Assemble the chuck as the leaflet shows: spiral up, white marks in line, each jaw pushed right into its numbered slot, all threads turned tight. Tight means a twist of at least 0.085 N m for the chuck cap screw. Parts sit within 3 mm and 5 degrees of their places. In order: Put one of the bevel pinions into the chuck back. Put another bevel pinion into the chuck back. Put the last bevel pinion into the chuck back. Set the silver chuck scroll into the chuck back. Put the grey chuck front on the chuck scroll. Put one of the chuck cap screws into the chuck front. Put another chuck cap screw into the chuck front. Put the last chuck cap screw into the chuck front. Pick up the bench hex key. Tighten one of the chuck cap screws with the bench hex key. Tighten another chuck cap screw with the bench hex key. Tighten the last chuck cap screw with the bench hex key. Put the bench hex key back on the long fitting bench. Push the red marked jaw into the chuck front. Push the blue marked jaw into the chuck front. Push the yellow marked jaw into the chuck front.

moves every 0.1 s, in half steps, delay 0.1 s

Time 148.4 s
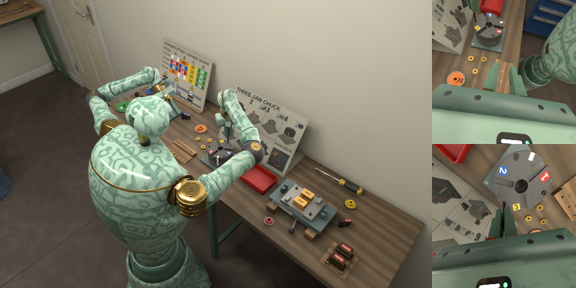C544 R507764536500600500402500478005e530725468 L445743550552571451431500427022e350729565

R502486499500450500500
R499490498500406500500
R500494500500388500500
R500496500500384500500e501482497
R500496500500384500500
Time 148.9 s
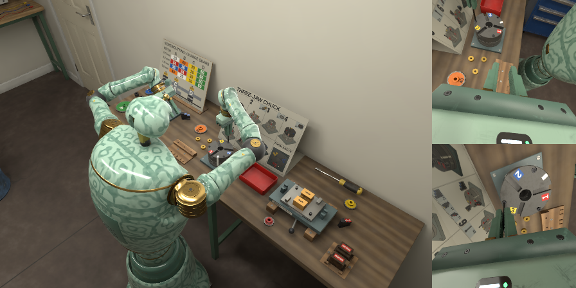C544 R508762536500600500439499421005e530719467 L445743550551571451431500427022e349728565

R500496500502384499500
R500496500502384499500
R500498500500384500500
R498498501500384500500
R498496501500384500500
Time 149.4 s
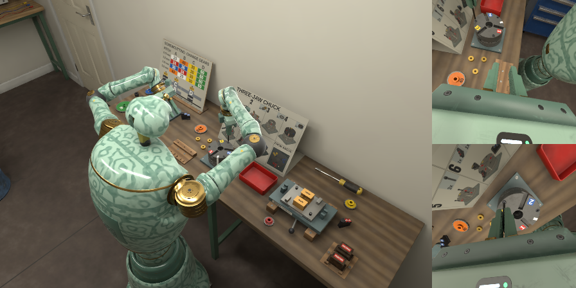C544 R508762536500600500544500410005e530713467 L445744550551571451431500427022e349728565

R499496498500384500500
R499496498500384500500
R500498500500384500500e499492498
R498498501500384500500
R497498499501384502500
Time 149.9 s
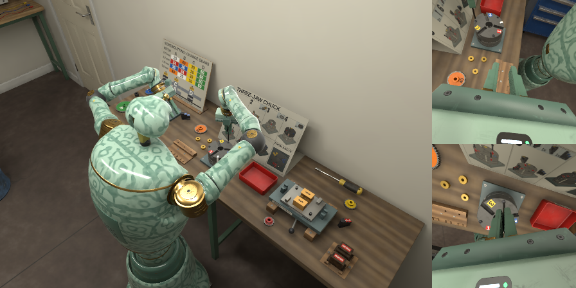C544 R508761536500600499600500498005e529708467 L445744550551571451431500427022e350729565

R499496498501384502500
R499496498502384499500
R499498498500384500500
R499496498500384500500
R499496498500384500500
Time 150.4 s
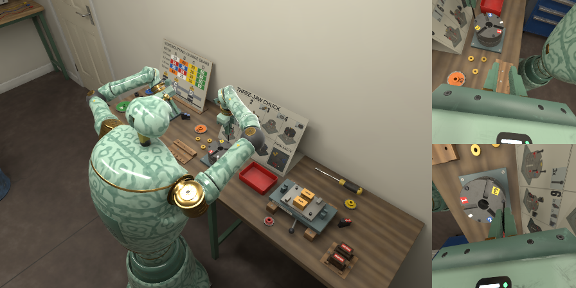C544 R508761537500600500556500583005e528705467 L445743550551571451431500427022e350729565

R499496498500384500500
R499496498500384500500
R501498497500384500500
R501498497500392500500
R500498500500432500500
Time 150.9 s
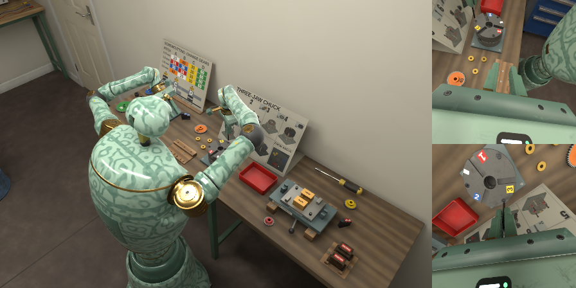C544 R508760536500600500451500587005e527701466 L445744550551571451431500427022e349729565

R500498500500476500500
hold
hold
R498510496
R496520497
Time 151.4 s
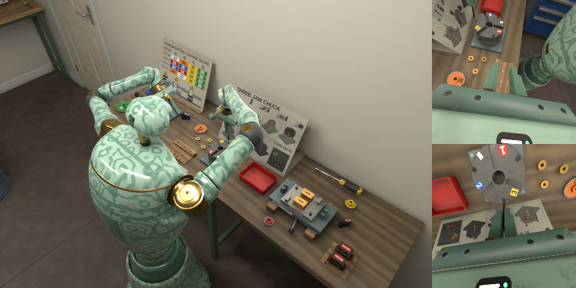C544 R508760536500600500427500569005e527700466 L445744550551571451431500427022e349729565

R497518499
R499512498
R499510498
R500510500
R500506500
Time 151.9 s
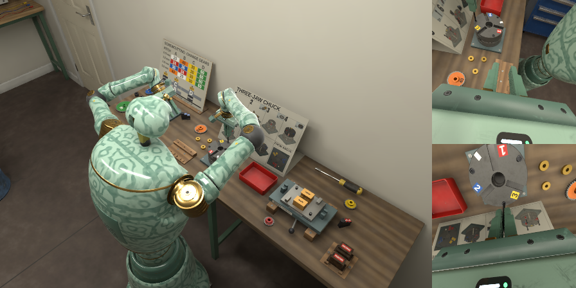C544 R507764536500600500427500569005e528703467 L445743550552571451431500427022e350729565

R500506500500508500500
R500504500500548500500e504514500
R500504500500592500500
R500504500501612502500
R501504502501618502500
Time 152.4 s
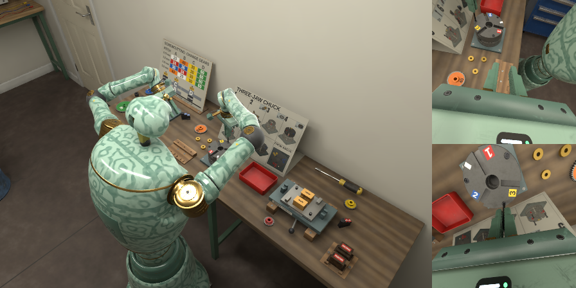C544 R507764536500600500466500594005e528705467 L445744550552571451431500427022e349729565

R501504502500618500500
R501504502500618500500
R501504502500618500500
R503504501500618500500
R503504501500618500500e506524499
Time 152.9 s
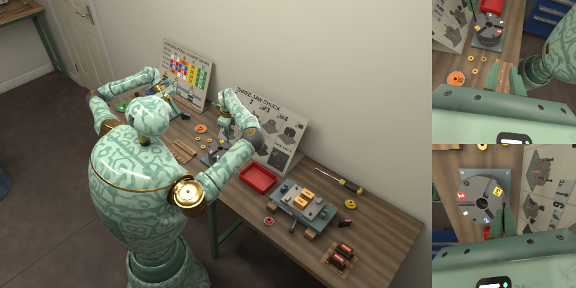C544 R507764537500600500560500580005e529707467 L445744550551571451431500427022e349729565

R503504501500618500500
R502504499500618500500
R502504499500618500500
R502504499499618498500
R502504499499618498500
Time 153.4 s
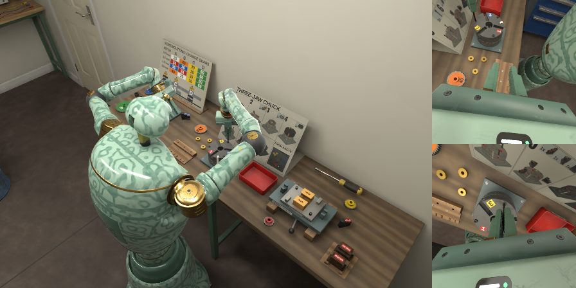C544 R508764536499600500596501471005e530712467 L445743550552571451431500427022e349729565

R502504499500616500500
R503504496500616500500
R501504497500618500500e504528498
R501504497500620500500
R501504497500618500500
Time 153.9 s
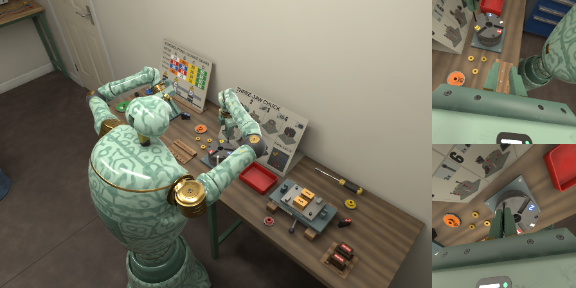C544 R508764536500600500517500402005e530718467 L445743550552571451431500427022e349728565

R501502497500616500500
R501502497500618500500
R499502498500618500500
R499502498500618500500
R499502498501610502500
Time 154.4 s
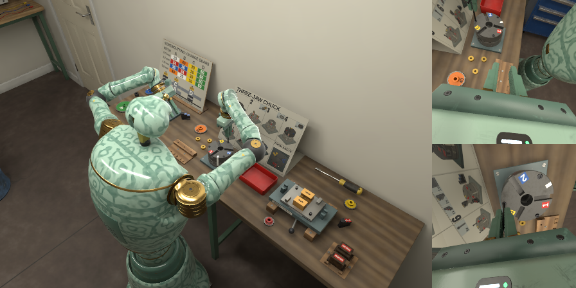C544 R508765536500600500420500440005e530723468 L445744550551571451431500427022e349729565

R499502498501570502500
hold
hold
hold
R500494500
R500488500500494500500
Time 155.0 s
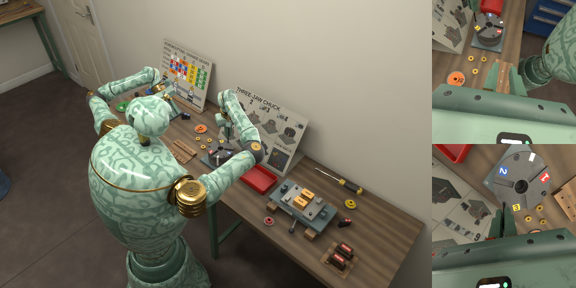C544 R507765535500600500403500477005e530725468 L445744550551571451431500427022e349729565

R502486499500452500500
R501490497500406500500
R502494499500388500500
R500496500500386500500
R498496501500384500500
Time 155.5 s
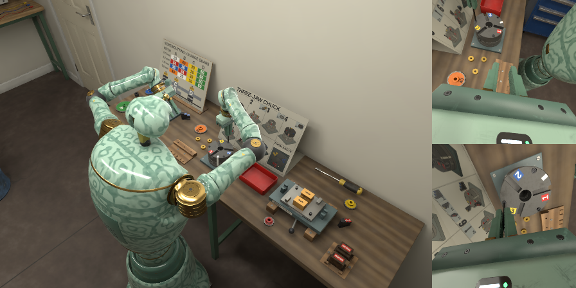C544 R508762536500600500439500421005e530718467 L445743550551571451431500427022e349729565

R501496502502384499500
R500498500500384500500
R500498500500384500500
R499496503500384500500
R498496501500384500500
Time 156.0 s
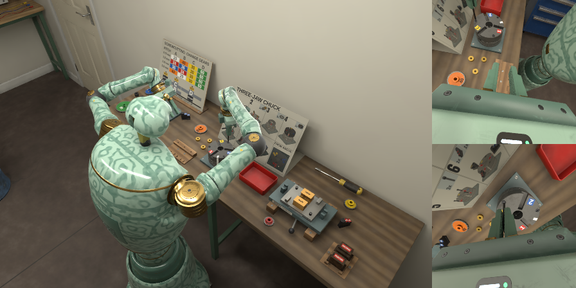C544 R508762536500600500544500410005e529711467 L445744550551571451431500427022e349729565

R498496501502384499500
R500498500503384501500
R499498498500384500500
R497498499500384500500e496492502
R497496499500384500500
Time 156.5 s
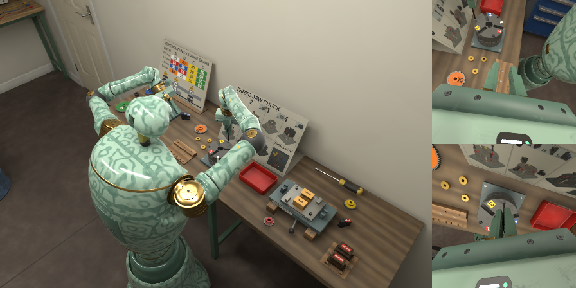C544 R508761537500600500599500488005e529707467 L445744550551571451431500427022e349729565

R499496498500384500500
R499496498500384500500
R499496498500384500500
R499498498500384500500
R499498498500384500500
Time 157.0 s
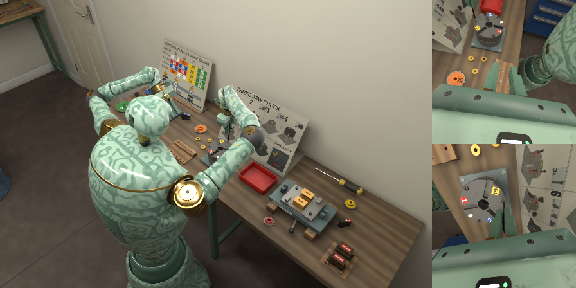C544 R508761537500600500556500583005e528704467 L445744550551571451431500427022e349728565

R499496498500384500500
R498496496500382500500
R498498496500384500500
R501496497501392502500
R501498497500432500500
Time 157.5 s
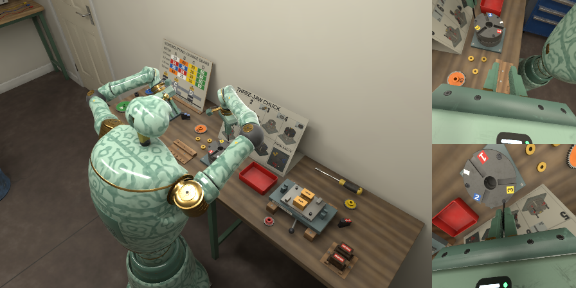C544 R507760536500600500451500587005e527701466 L445744550551571451431500427022e349728565

hold
hold
R500498500
R500500500
R497508499
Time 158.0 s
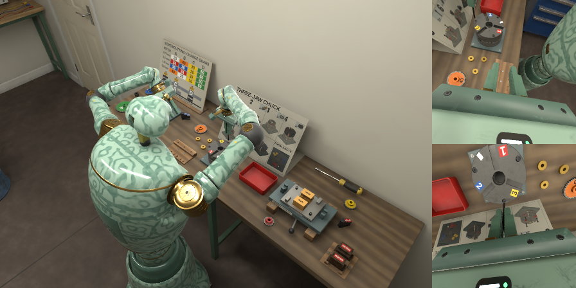C544 R508760536500600500427500569005e527700466 L445744550551571451431500427022e349728565

R497518499
R499518498
R499514498
R499510498
R500510500500500500500
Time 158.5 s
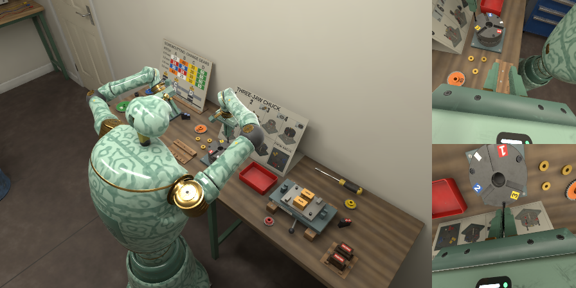C544 R507764536500600500427500569005e527702466 L445743550551571451431500427022e349728565

hold
R500506500500506500500e505512497
R500504500500544500500
R500504500500586500500
R501504502500606500500
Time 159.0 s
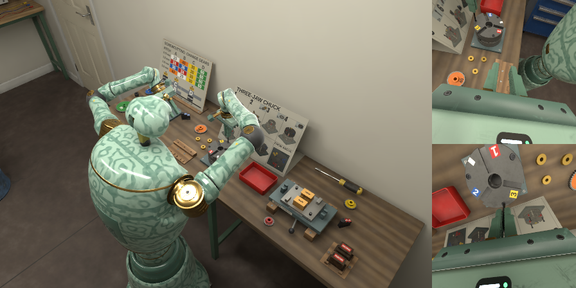C544 R507764536500600500445500583005e528704467 L445744550551571451431500427022e349728565

R501504502500610500500
R501502502500610500500
R501502502500610500500
R501502502500610500500
R501502502502610499500
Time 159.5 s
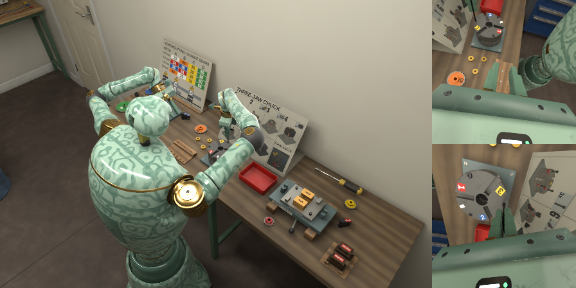C544 R507764537500600499552501585005e528706467 L445743550551571451431500427022e349728565

R503504501502610499500e508522498
R503504501500610500500
R503504501500610500500
R502504499500610500500
R502504499500610500500
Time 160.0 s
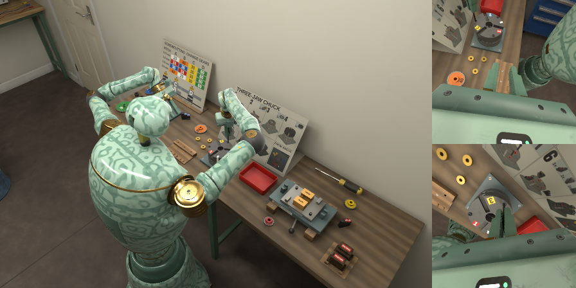C544 R508764537500600500600500499005e529710467 L445743550552571451431500427022e350729565

R502504499500610500500
R502504499500608500500
R502504499500608500500
R501504497500610500500
R501504497500610500500e503524501
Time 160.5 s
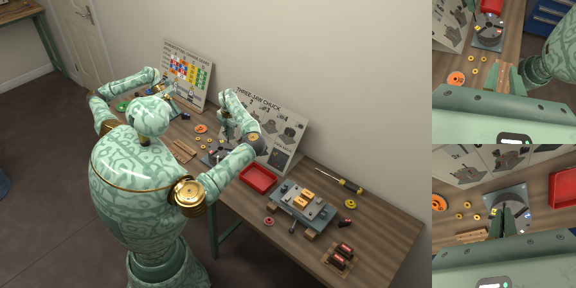C544 R508765536500600500551500414005e530714467 L445743550552571451431500427022e349729565

R501504497500610500500
R501504497500604500500
R501504497500572500500
R501504497500538500500
R501504497500522500500
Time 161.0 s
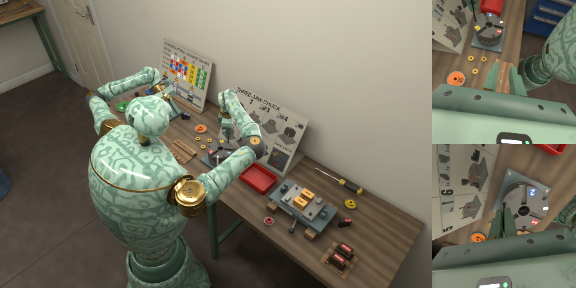C544 R508765536500600500479500402005e530718467 L445744550552571451431500427022e349728565

R501504497498520501500
R501502497498520501500
R501502497500518500500
R501502497500518500500
R499502498500518500500
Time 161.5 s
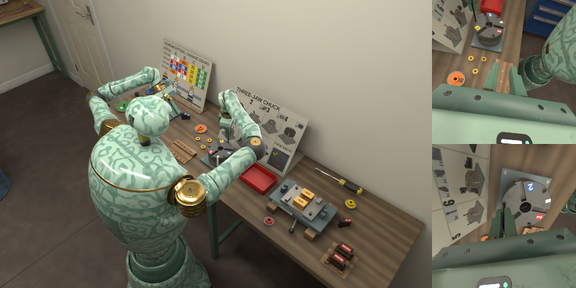C544 R508765536500600501462500407005e531719467 L445744550552571451431500427022e349728565

R499502498497518499500
R499502498498518501500
R501502497500520500500
R501502497500520500500
R501502497500518500500
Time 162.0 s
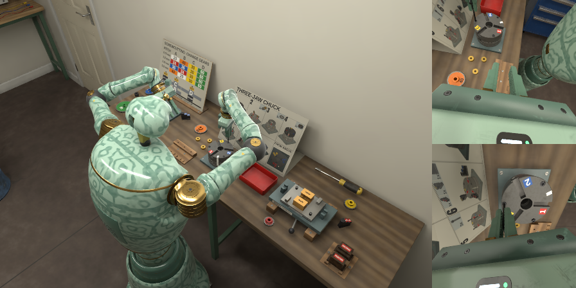C544 R508765536500600500448500415005e531719467 L445743550552571451431500427022e349728565

R499502498500518500500
R499502498500520500500
R499502498498520501500
R499502498498518501500
R499502498500518500500
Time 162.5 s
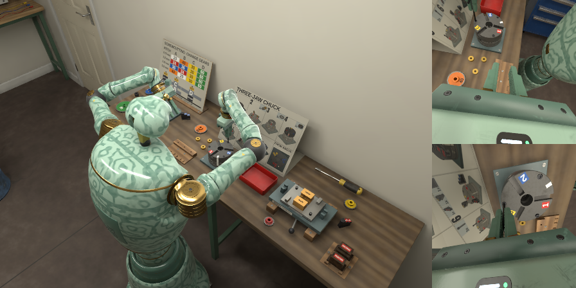C544 R508765536500600500434500425005e531720467 L445744550552571451431500427022e349728565

R499502498500518500500
R499502498500518500500
R499502498500520500500
R499502498500520500500
R499502498498518501500
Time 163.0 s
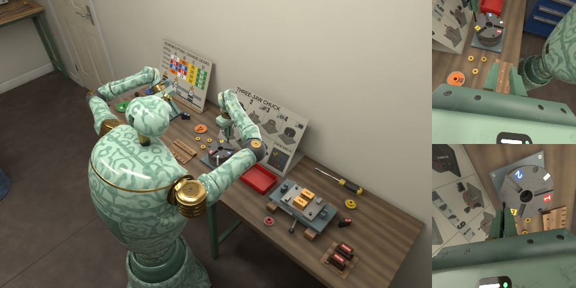C544 R508765536500600501421500439005e530721467 L445743550552571451431500427022e349728565

R499502498498516501500
R499502498500512500500
hold
hold
R500502500498518501500
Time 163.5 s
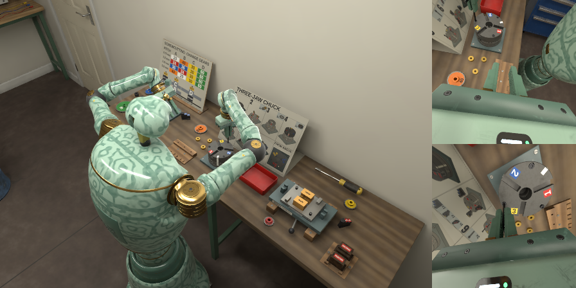C544 R508765536500600500416500446005e530722467 L445743550551571451431500427022e349728565

R500502500498538501500
R499502498500546500500e498518501
R499502498502544499500
R499502498500528500500
hold
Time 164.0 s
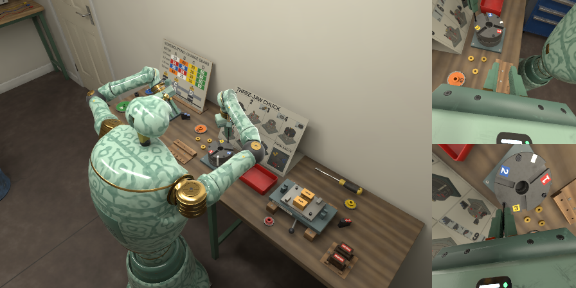C544 R507765535500600500403500477005e530724468 L445743550551571451431500427022e349728565

hold
R500494500
R502488499500492500500
R502486499500452500500
R500490500500410500500
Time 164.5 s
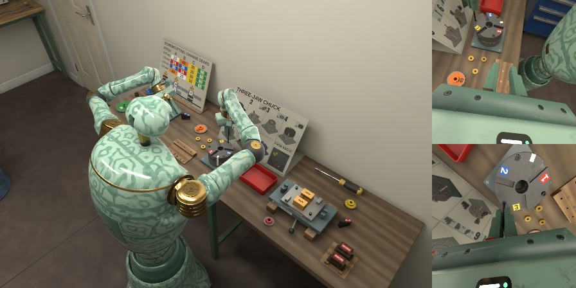C544 R508763535500600500407500463005e530722468 L445744550551571451431500427022e349729565

R500492500500394500500
R501496502500390500500
R501496502500388500500
R501496502500388500500
R500496500502388499500
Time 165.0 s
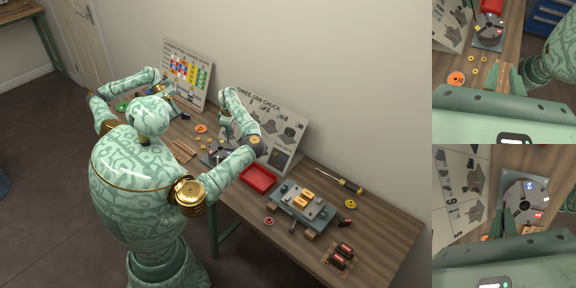C544 R508762536500600499485499401005e530715467 L445744550551571451431500427022e349728565

R498496501500388500500e499488498
R498496501500388500500
R499498503500388500500
R498496501500388500500
R497496499501388502500
